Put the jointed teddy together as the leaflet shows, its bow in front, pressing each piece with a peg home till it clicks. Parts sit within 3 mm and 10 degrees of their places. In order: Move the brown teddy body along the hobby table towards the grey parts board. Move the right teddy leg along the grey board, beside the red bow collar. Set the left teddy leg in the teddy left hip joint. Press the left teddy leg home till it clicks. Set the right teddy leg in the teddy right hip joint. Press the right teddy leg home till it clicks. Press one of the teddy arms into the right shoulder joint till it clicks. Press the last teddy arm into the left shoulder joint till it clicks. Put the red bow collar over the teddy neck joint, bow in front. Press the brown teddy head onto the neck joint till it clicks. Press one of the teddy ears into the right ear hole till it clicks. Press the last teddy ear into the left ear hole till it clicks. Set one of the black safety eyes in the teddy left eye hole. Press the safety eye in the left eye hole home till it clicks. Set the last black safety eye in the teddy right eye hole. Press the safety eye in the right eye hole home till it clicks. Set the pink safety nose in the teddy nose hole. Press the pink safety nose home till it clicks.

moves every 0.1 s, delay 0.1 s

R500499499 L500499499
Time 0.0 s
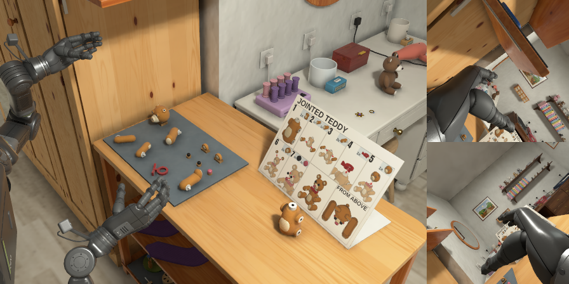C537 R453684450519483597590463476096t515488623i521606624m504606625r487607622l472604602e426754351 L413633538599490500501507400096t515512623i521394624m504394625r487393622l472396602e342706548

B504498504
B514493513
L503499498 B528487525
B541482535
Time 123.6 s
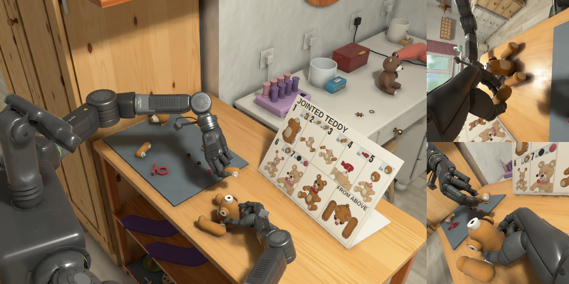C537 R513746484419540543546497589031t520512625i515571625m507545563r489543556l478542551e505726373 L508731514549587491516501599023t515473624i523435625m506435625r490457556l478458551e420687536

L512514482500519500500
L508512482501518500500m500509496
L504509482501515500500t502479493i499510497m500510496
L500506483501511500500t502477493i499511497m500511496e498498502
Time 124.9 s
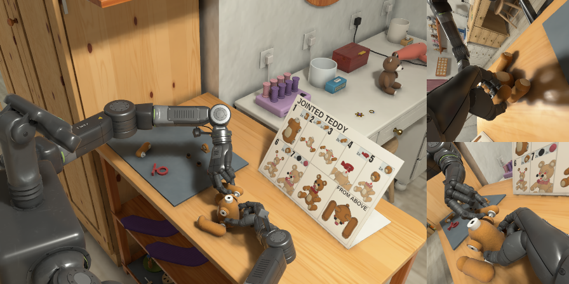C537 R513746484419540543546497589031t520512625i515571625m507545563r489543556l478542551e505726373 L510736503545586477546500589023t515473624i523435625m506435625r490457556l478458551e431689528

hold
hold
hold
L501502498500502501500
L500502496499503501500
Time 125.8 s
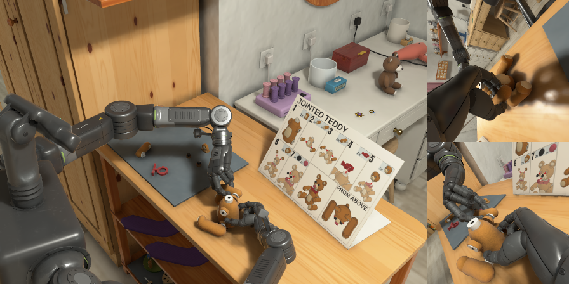C537 R513746484419540543546497589031t520512625i515571625m507545563r489543556l478542551e505726373 L508736501543587475549501587023t515473624i523435625m506435625r490457556l478458551e431690527

L501501496
L501501496
hold
hold
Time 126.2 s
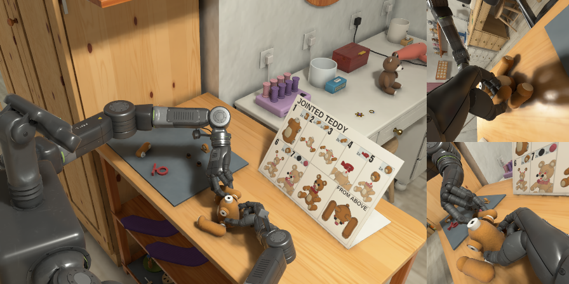C537 R513746484419540543546497589031t520512625i515571625m507545563r489543556l478542551e505726373 L508736500543587475549501587023t515473624i523435625m506435625r490457556l478458551e430690528

Rt500526496i504476492 L502502500
hold
hold
Rt499529495i503471490 Lt503468487i498515495m499516493r500500501
Rt500531494i504470488 Lt505462482i498519493m499519491
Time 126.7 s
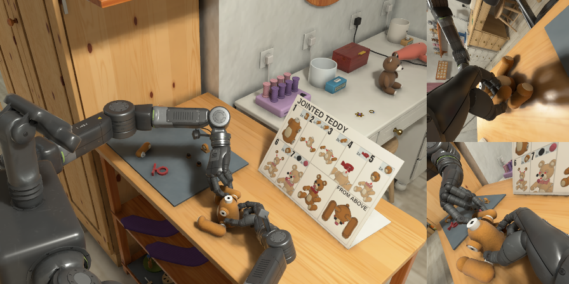C537 R513746484419540543546497589031t520511625i516571625m507545563r489543556l478542551e505726373 L508736500543587475549501587022t515473624i523435625m506435625r490457556l478458551e430690528

Ri504469488 Lt505460482i497520493m499521491
Rt500530494i503473491
Rt499534493i501466486 Lt505462483i497520493m500520491r500500499
Rt501534493i504471489 Lt504464485i498518494m500518492
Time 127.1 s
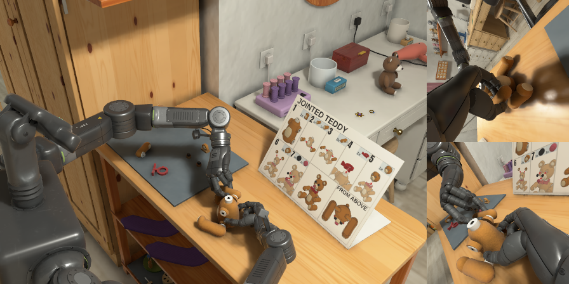C537 R513746484419540543546497589031t520511625i516570625m507545563r489543556l478542551e505726373 L508736500543587475549501587021t515473624i523436625m506436625r490457556l478458551e430690528

Rt501532493i504472490 Lt504467487i499516495m500516493
Rt500530494i504475491 Lt503472490i499513496m498513494
R503506503t500528495i504476492 L502502497t502475491i499511496m499512495
R504509506t500526496i503477493 L501502494t502477493i498510497m499511496
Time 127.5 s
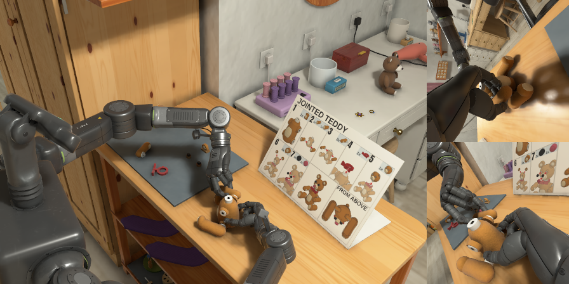C537 R513746484419540543546496589032t520511625i515570624m507545563r489543556l478542551e505726374 L508736499543587475549501587022t515473624i524436625m506436625r490457556l478458551e430690528

R504509508i503479494 L501502492t502478493i498509497m500510496
R504509509t499531495i504476491 L501502490i499507498m499508497
R504509510t500543491i505471487 L501502489
R503508510t498556484i505470486 L501502489t502473492
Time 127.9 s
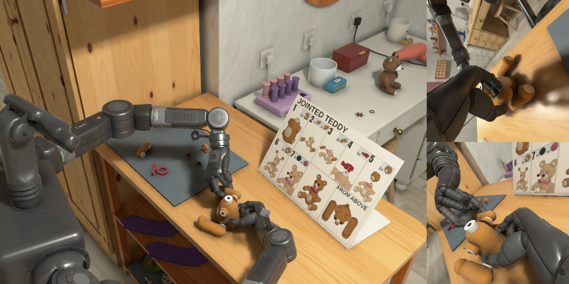C537 R514746486419540542545497589035t523502624i517561622m507545563r489543556l478542551e505726377 L507736498544587476548500588023t515478625i524440624m506440625r490457556l478458551e429690529

R503508509t498560482i505471485 L501502488t502468490i499506498m500506497
R503507510i504471485 L501502488t502465489i498510497m500510495
L502503489t502465488i498509496
R503508509 Lt502464488
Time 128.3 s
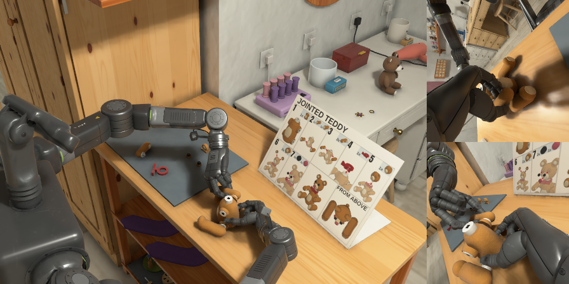C537 R514746486418540542544497590036t523500624i517559622m507545563r489543556l478542551e504726379 L507736497544587477547500588022t517480625i523443624m506444623r490457556l478458551e429690529

Lt501466490i499506498m500505497
R502508507 Lt501467491i500504499
R501507503 L503503495t501468491m500503498
R500506498 L504503500t500470492i500502499m500502499
R499503494 L505504504t500472493i499502499m500501500
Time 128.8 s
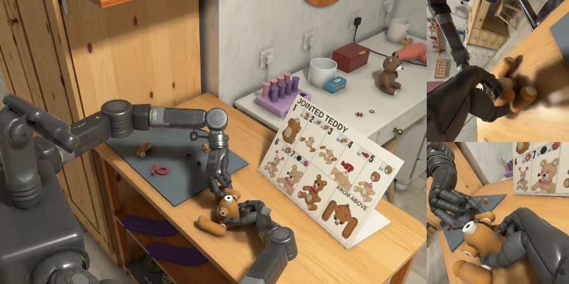C537 R514746486418540542545497589035t523503624i517561623m507545563r489543556l478542551e505726378 L507736497544587476548500588022t517480625i523443624m506444622r490457556l478458551e429690529

R499500492t497551488i504476489l500500499 L505504506t500476494
R500500495t497539493i503480493m500501499r500501499 L504504505i499507497m499506497
Rt497524497i503484496l500501499 Lt500478494i499510496m499509496
Rt496516498i502488497 Lt500477493i499512496m499511495
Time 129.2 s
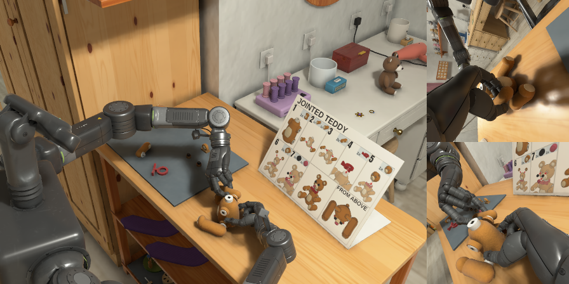C537 R513746484419540543546497589031t520512625i514571625m507545562r490543555l478542550e505727374 L508736499543586474549502587022t517476625i523438625m506440623r490457556l478458551e430690528

Rt496512499i501491498 Lt501472491i498514495m500512495
Rt496511499i501494499l500500501 Lt501469489i498515494m500513494
Rt497510499m500499502r500499501l501499502 Lt500484496i499508497m500507497
Rt498514499i502487498r500499502 Lt500501500i499500500m499500500
Rt499520497i504478494 Li500499500m499499500
Rt499524496i504473492 Lt500501500i500498500m500498500
Rt499523496m500500499r500500499l500500499 L503503502t500501500i500498500m500498500
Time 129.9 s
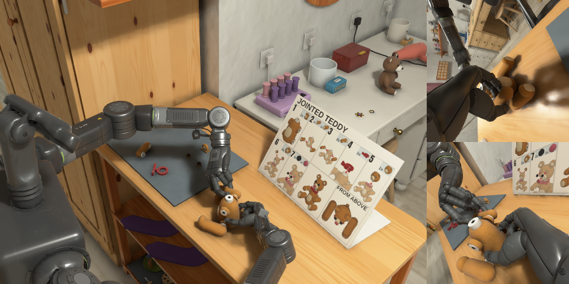C537 R513746484419540544546497589031t520512625i515572625m507545564r490543557l478542552e505726374 L508736499543586474549502587026t517478625i524436625m505438623r490457556l478458551e430690528

Rt499524496i503475492 Lt500503500i500497500m500497500
Rt499523496i503478494r500501499 Lt499507499i500490500m500488501r500502504l501502502
Lt499505500i500488501m501485502r500501504l500501502
Rt499522497i503480495 Lt499502500i500491501m501486502r500502507l501502506
Lt499499500m501489502l500500504
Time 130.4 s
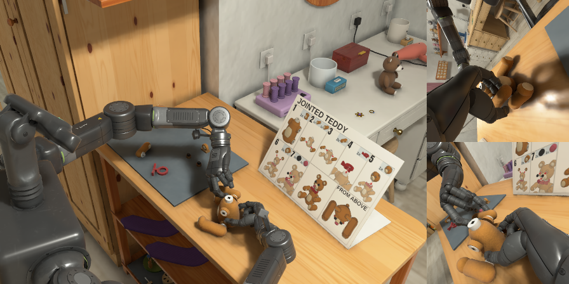C537 R513746484419540543546497589031t519512625i514572625m507545563r490543556l478542551e505727374 L508736500543587475549501587042t516484624i524426625m506427624r490458559l478459553e430690528

R502503500t500522497i503479494 L499495501t499499500m500493501r500500504l500501503
L494484505m500494501r500500502l500500502e480487516
L494476513502497500500r500500502
Ri503481495 L500476522505492500500m500502500l500500502
